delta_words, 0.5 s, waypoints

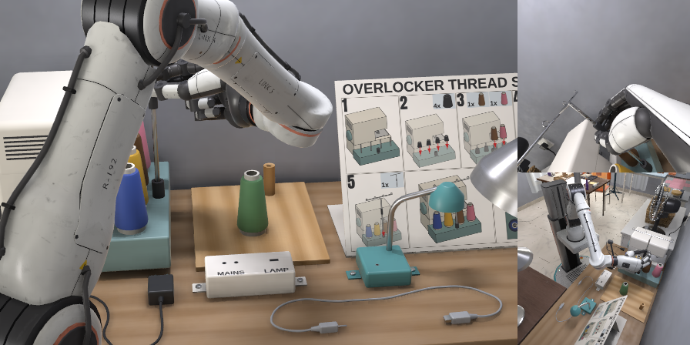R -178 481 1363, -97 15 17, 17 -1 98, 10, tips 22 51 176, 34 82 177, 8 82 177, -14 61 80, -31 60 72. Base. Camera 746, -1 43 90, 100 1 0

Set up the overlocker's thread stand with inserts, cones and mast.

R down 16 tipaway 0 close 10t505534486i496482493m499484492r500500499l501500500 B500500500
